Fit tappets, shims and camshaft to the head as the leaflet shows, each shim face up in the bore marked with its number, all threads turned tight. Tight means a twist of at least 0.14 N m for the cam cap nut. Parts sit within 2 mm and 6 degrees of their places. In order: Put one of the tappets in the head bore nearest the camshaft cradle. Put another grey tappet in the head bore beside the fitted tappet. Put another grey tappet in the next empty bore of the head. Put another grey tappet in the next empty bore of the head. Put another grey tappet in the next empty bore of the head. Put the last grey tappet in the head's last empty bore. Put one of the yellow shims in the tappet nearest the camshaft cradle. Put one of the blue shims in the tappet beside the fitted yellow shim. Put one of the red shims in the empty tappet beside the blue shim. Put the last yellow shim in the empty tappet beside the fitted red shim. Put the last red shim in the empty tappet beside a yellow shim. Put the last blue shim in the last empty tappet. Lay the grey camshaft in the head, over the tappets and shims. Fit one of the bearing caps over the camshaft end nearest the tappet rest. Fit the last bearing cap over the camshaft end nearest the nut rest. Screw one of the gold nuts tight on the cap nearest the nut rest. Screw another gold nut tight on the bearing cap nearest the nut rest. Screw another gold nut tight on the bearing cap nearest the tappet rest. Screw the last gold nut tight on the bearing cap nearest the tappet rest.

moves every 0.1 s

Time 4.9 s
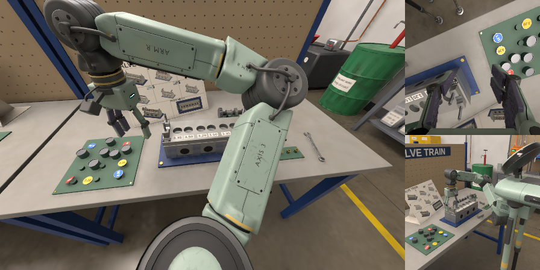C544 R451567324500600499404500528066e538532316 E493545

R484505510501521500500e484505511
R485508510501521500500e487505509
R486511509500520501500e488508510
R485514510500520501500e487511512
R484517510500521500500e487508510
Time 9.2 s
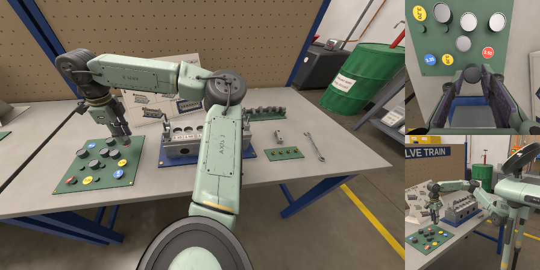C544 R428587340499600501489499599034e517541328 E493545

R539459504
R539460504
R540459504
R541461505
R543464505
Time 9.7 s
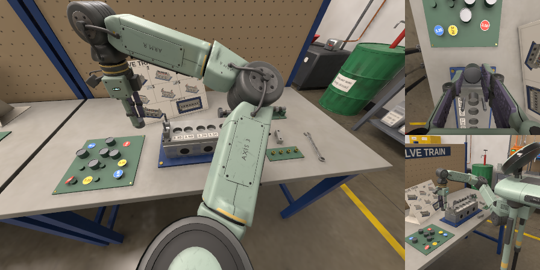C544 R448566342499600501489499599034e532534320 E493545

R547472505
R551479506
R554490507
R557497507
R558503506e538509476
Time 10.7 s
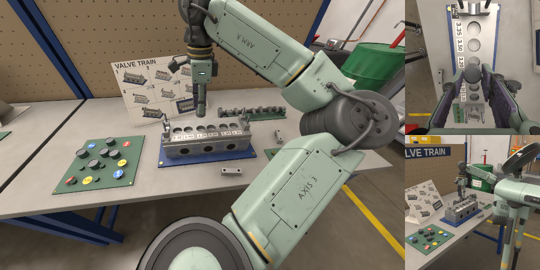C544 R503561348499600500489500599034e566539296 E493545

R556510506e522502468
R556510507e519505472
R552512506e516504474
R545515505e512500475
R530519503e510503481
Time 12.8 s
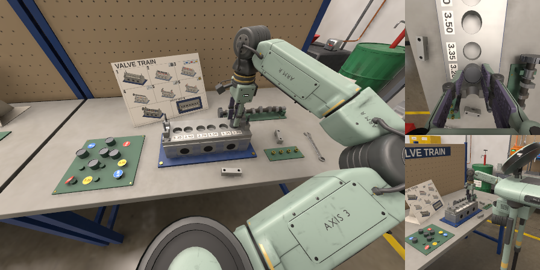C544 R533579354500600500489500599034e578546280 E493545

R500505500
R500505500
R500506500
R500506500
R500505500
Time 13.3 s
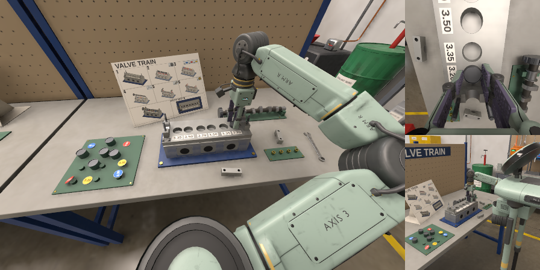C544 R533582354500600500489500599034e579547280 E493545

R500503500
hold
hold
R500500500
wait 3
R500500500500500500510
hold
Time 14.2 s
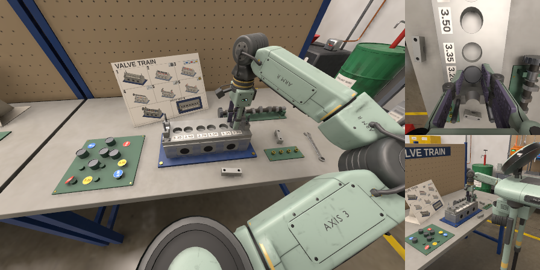C544 R533583354500600500489500599034e579547280 E493545

hold
hold
hold
hold
R500494500
R500486499
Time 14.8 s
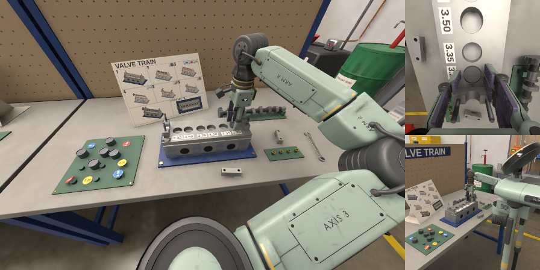C544 R533582354500600500489500599044e579547280 E493545

R497477499
R490473498
R475476496
R460482494
R448486492
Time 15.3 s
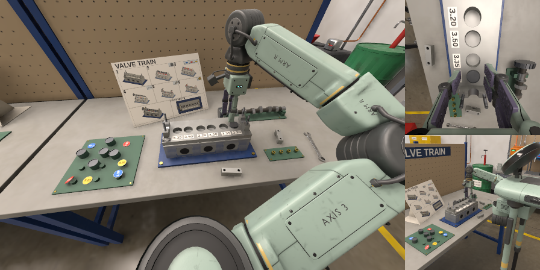C544 R524571352500600500489500599044e574540283 E493545

R444488491
R442489490
R443490490499499501500
R442490490e474488526
R442490490e472493530
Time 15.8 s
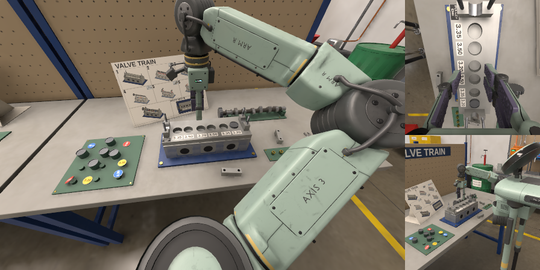C544 R495565347500600500488500599044e563532294 E493545

R443491491e470494530
R443494491e467500534
R443498491500500500500e465500532
R443502491e462503532
R443508490e461506531
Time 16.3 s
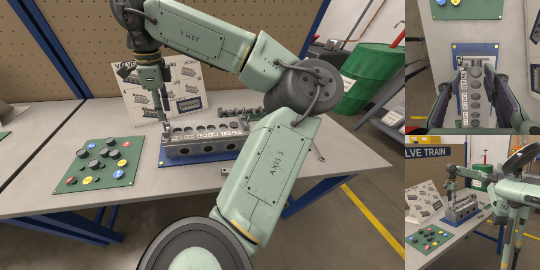C544 R466563342501600500488500599044e545531310 E493545

R445515490e463506527
R448524491e464507523
R449529492e464517526
R452533493e464521525
R453534493500499501500
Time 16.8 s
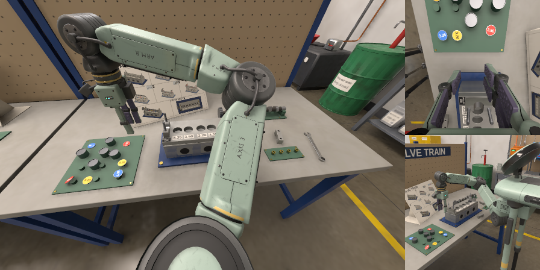C544 R439574338501600499488501599044e525536324 E493545

R453535492
R454534492
R456533493
R461532494
R474526496
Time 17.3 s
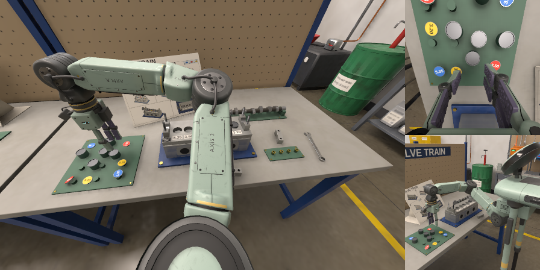C544 R416592334501600499487501599044e506542330 E493545

R488519498
R498509500
hold
R500500501
hold
R500501500
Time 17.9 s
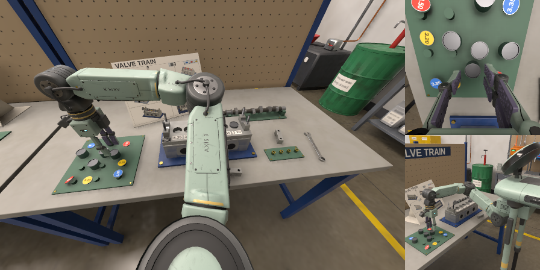C544 R413597333500600500487500599044e503544331 E493545

R501506500
R501511500
R501514500
R500513500
R500509500
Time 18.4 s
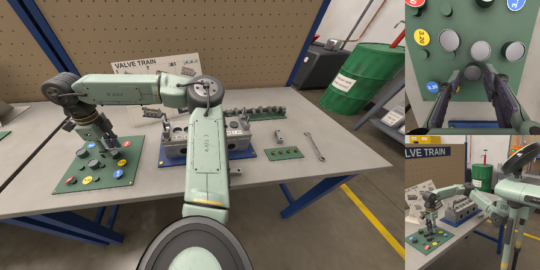C544 R413602333500600500487500599044e504546332 E493545

hold
hold
R500499500500500500487
hold
hold
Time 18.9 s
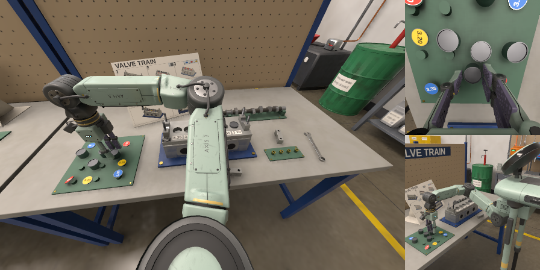C544 R413602333500600500487500599036e504547332 E493545

hold
hold
hold
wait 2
R500494500
R500486500
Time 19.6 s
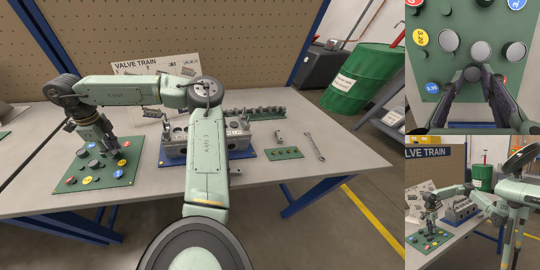C544 R413601333500600500487500599034e504546332 E493545

R502476500
R505470501
R517467503
R529466505
R539466507
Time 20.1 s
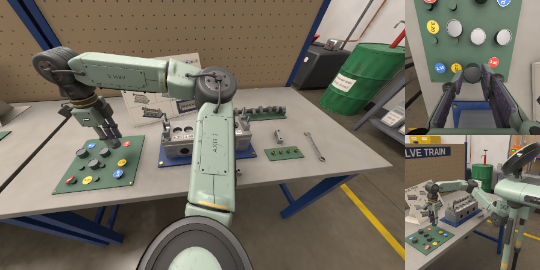C544 R422585335499600500487500599034e509540329 E493545

R542465507
R544464508
R545464507
R546464508
R545465508
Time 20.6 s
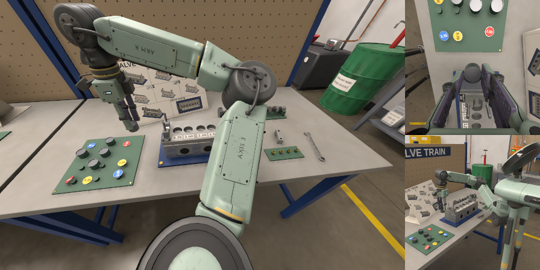C544 R444567339499600500487500599034e527535322 E493545

R548468509
R550474509
R553483509
R555491510
R557499510
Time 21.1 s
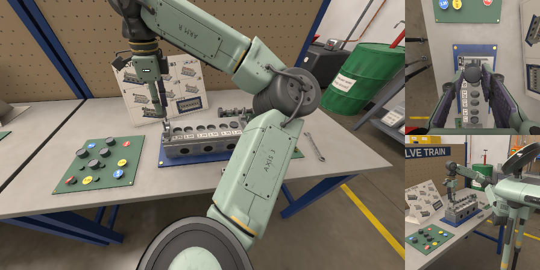C544 R470557343499600500487500599034e544535314 E493545

R556505510e538505474
R556510510e538505471
R554513510e535504469
R554517510e533507469
R553518509e529508470
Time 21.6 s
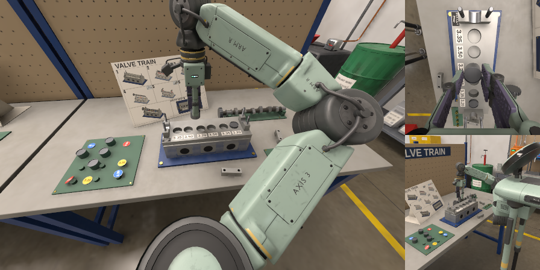C544 R499564348500600500487500599034e563539300 E493545

R555519509e527505467
R553519509e524507470
R548519509e520511477
R538520507e515509481
R523519504e509499483
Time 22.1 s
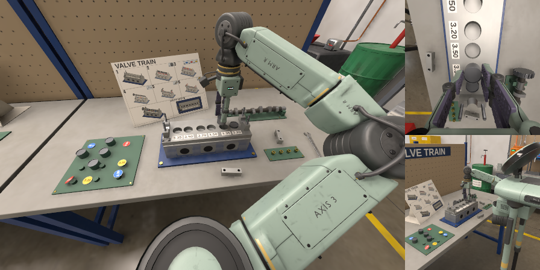C544 R522574352499600499487501599034e574544287 E493545

R511516502e505497488
R502509500e502499495
hold
hold
R500499500
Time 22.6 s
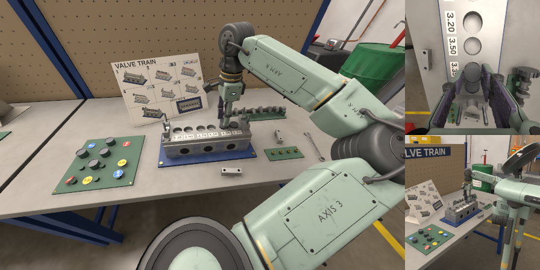C544 R523577353500600500487500599034e575543284 E493545

hold
R500501500
R500502499
R500503499
R500504500
R500505500
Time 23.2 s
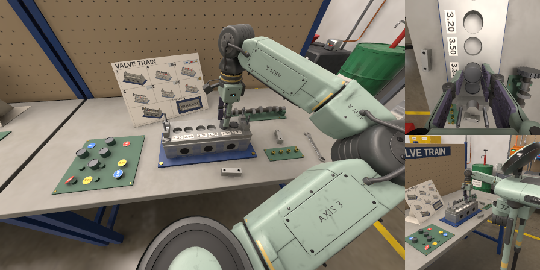C544 R523579352500600500487500599034e576544284 E493545

R500505500
R500505500
R500505500
R500505500
R500505500
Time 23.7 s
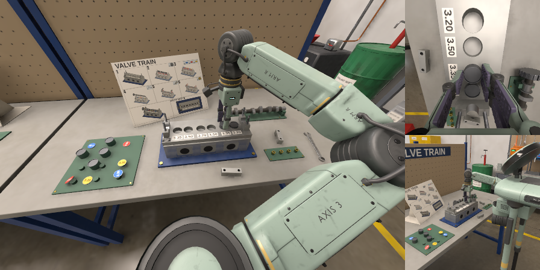C544 R523581353500600500487500599034e576545284 E493545

R500505500
R500505500
hold
hold
R500501500500500500510
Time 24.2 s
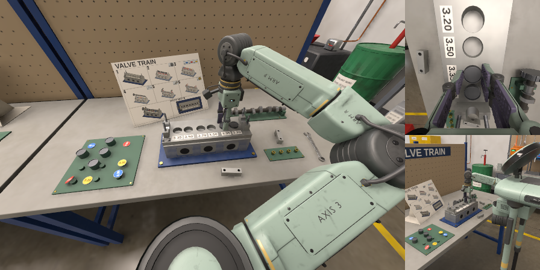C544 R523583353500600500487500599034e577546284 E493545

hold
hold
hold
hold
hold
R500493500
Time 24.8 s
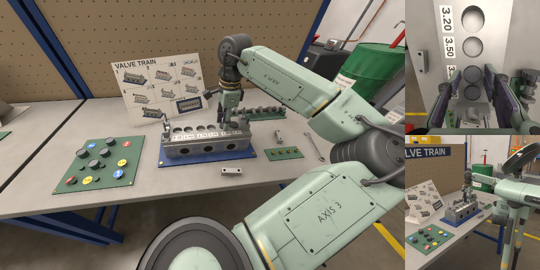C544 R523583352500600500487500599044e577546284 E493545

R498486500
R487480500
R474480499
R461480500
R452480499
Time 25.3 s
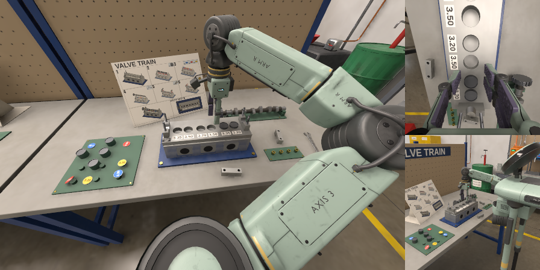C544 R514574352500600500487500599044e571540288 E493545

R447481499
R446482499
R447483500
R446484500e468493530
R445487499e466496531
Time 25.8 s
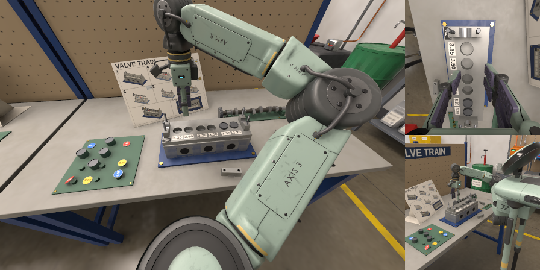C544 R487565352500600500487501599044e556532302 E493545

R444491499
R445495499e463497527
R444499499e461505530
R444506500e461506527
R445513499
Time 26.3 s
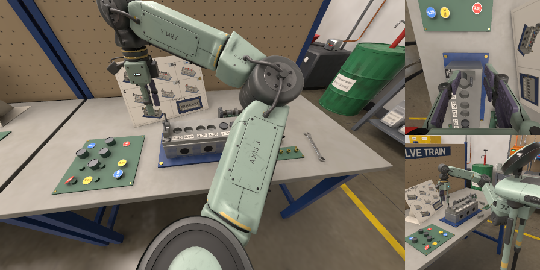C544 R455564351500600499487501599044e536531316 E493545

R448519499
R449524499501500501500
R451527500e464520522
R451529500e462524522
R452530500
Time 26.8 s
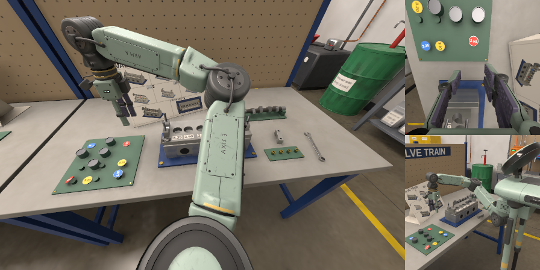C544 R429576351500600499487501599044e516537327 E493545

R451529499
R452529499
R452529500
R456528500
R460526500
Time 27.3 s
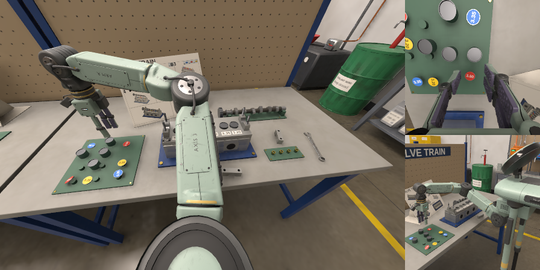C544 R406591350500600499487501599044e494544331 E493545

R474522500
R488517501
R498509501
hold
hold
hold
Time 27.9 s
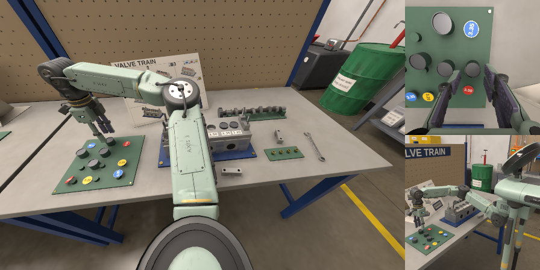C544 R401597350500600500487500599044e488547332 E493545

R500505500
R500511500
R500515500
R500513500
R500508500
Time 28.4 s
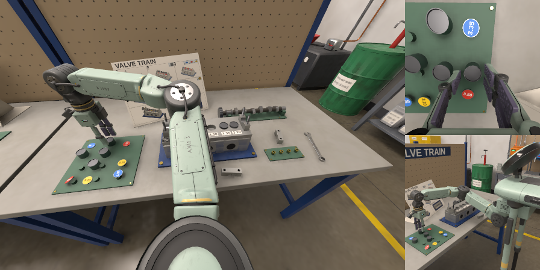C544 R400602350500600500487500599044e489550333 E493545

hold
R500501500
R500500500500500500486
hold
hold
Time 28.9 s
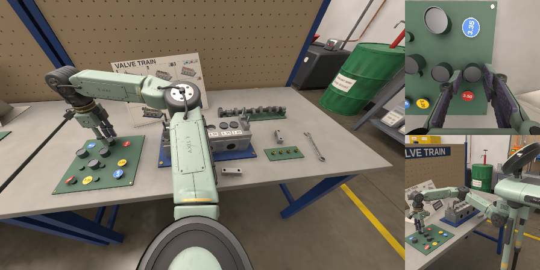C544 R401602350500600500487500599041e489550333 E493545

hold
hold
hold
R500493500
R500486500
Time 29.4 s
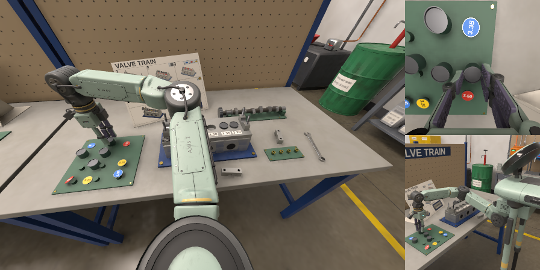C544 R401602350500600500487500599034e489550333 E493545

R501477499
R505471499
R518468500
R532470501
R542470501
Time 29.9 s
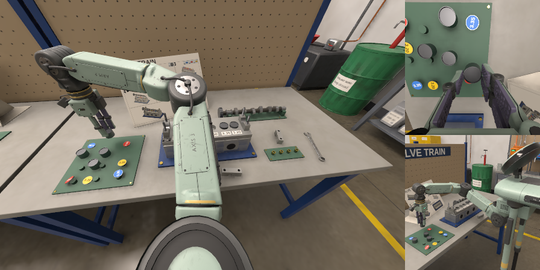C544 R407588350499600500487500599034e494543331 E493545

R546469500
R547469500
R548469500
R548469500
R548469500
